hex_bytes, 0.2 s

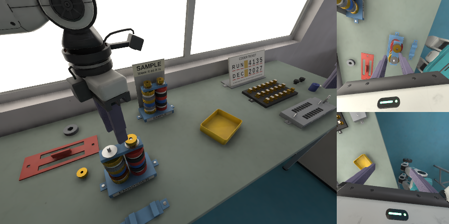R 346 156 201, 0 100 0, 5 0 -100, 128. L -129 276 240, 0 100 0, 71 0 -70, 42. Base. Head -4 41. Camera 1328, 0 66 75, 100 0 0

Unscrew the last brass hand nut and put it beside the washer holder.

8008008008008008000008DA8A984E8047EEB0EAC1800800800800800
